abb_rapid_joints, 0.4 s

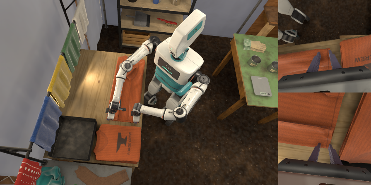R joints 89 1 -119 40 -83 70 -91, 648 -129 819, 17 -19 -97, 75 66 0, 35. L joints 90 13 -108 78 -86 72 -165, 499 47 817, 0 0 -100, 75 66 0, 36. Torso joints 348. Base. Camera 889 366 2304, -35 -29 -89, -72 70 6
T_ROB_R: MoveAbsJ [89.2,0.9,-119.4,39.7,-82.9,70.2,-90.8], vmax, fine, tool0;
T_ROB_R: g_MoveTo 35.1;
T_ROB_L: MoveAbsJ [89.9,13.5,-108.0,78.0,-86.3,72.3,-164.9], vmax, fine, tool0;
T_ROB_L: g_MoveTo 36.0;
Set_torso [348.1];
Set_base [0.0,0.0,0.0];

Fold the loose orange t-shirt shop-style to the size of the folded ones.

T_ROB_R: MoveAbsJ [88.2,0.1,-119.3,37.5,-82.8,70.2,-92.0], vmax, fine, tool0;
T_ROB_L: MoveAbsJ [89.3,13.3,-108.3,77.5,-86.6,71.9,-165.1], vmax, fine, tool0;
T_ROB_L: g_MoveTo 36.2;
